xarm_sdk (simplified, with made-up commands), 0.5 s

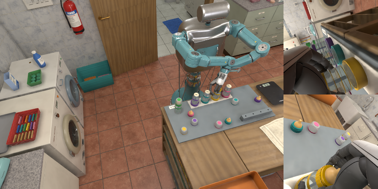R 472 -56 991, 0 1 -100, 61 -80 0, 41, tips 13 17 124, 21 73 126, 3 72 126. L 468 -57 934, 87 -15 -47, 17 99 0, 44, tips 16 -16 124, 22 -76 125, 4 -74 125. Base. Camera 1231 -758 2063, -64 9 -76, 24 97 -9
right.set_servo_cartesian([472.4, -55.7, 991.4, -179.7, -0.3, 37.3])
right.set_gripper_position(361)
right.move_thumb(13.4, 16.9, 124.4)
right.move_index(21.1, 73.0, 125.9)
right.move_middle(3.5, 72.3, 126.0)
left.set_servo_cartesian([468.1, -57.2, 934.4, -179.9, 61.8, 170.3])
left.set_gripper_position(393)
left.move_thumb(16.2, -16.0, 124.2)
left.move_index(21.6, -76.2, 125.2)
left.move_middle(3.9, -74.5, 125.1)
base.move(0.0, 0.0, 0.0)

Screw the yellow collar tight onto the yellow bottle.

right.set_servo_cartesian([471.0, -54.9, 991.0, -179.8, 0.1, 59.3])
right.set_gripper_position(513)
right.move_thumb(15.1, 9.7, 123.9)
right.move_index(21.1, 82.9, 124.9)
right.move_middle(3.9, 84.0, 125.2)
left.set_servo_cartesian([467.8, -57.7, 934.4, -179.8, 61.7, 170.4])
left.set_gripper_position(262)
left.move_thumb(17.6, -37.5, 120.1)
left.move_index(21.0, -61.3, 122.3)
left.move_middle(4.2, -67.0, 123.1)
base.move(0.1, 0.2, 0.0)
